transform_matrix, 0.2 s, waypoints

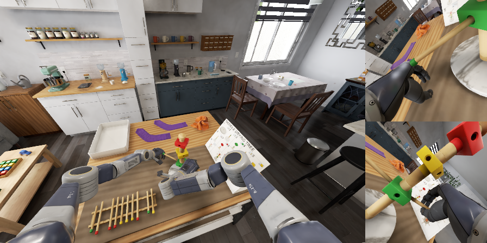R 527 -64 1054, 33 -47 -82, 76 -37 53, 6, tips 15 36 124, 24 57 125, 7 57 124, -9 41 58, -21 40 52. L 657 158 948, 7 -4 -100, -89 45 -8, 26, tips 15 -26 124, 24 -67 125, 6 -67 125, -10 -40 66, -21 -39 60. Base. Head 0 37. Camera 122 1 1710, 79 0 -61, 0 -100 0
right matrix: 0.554 0.763 0.333 0.527 0.799 -0.374 -0.471 -0.064 -0.235 0.527 -0.817 1.054; gripper: 0.006; thumb: 0.015 0.036 0.124; index: 0.024 0.057 0.125; middle: 0.007 0.057 0.124; ring: -0.009 0.041 0.058; little: -0.021 0.040 0.052
left matrix: -0.452 -0.889 0.073 0.657 -0.892 0.450 -0.037 0.158 0.000 -0.082 -0.997 0.948; gripper: 0.026; thumb: 0.015 -0.026 0.124; index: 0.024 -0.067 0.125; middle: 0.006 -0.067 0.125; ring: -0.010 -0.040 0.066; little: -0.021 -0.039 0.060
base: 0.000 0.000 0.000
head: 0.001 0.650

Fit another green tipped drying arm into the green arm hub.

right matrix: 0.525 0.761 0.380 0.529 0.836 -0.377 -0.399 -0.065 -0.160 0.527 -0.835 1.049; gripper: 0.000; thumb: 0.016 0.046 0.121; index: 0.023 0.053 0.124; middle: 0.006 0.053 0.123; ring: -0.010 0.041 0.057
left thumb: 0.015 -0.027 0.124; index: 0.023 -0.067 0.125
